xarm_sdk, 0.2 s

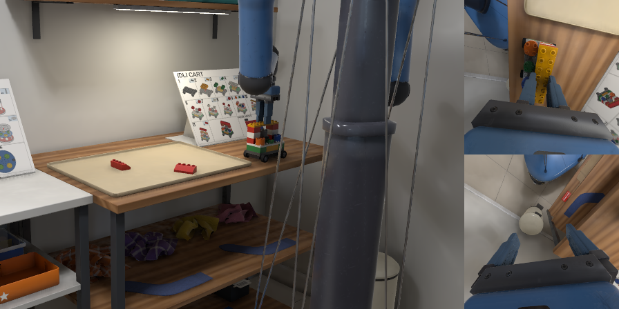R 326 -303 135, 0 0 -100, 34 94 0, 94. L 454 3 134, 0 0 -100, 91 42 0, 25. Base. Camera -1282 786 487, 90 -35 -25, -35 -94 4
right.set_servo_cartesian([326.2, -303.1, 134.6, 180.0, -0.1, 160.3])
right.set_gripper_position(850)
left.set_servo_cartesian([454.0, 3.2, 133.6, 179.9, 0.1, 114.5])
left.set_gripper_position(222)
base.move(0.0, 0.0, 0.0)

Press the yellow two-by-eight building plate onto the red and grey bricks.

right.set_servo_cartesian([325.5, -303.1, 135.0, 179.9, -0.1, 160.3])
left.set_servo_cartesian([453.2, 3.1, 133.3, 179.9, -0.1, 114.6])
left.set_gripper_position(357)
base.move(-0.1, 0.0, 0.0)
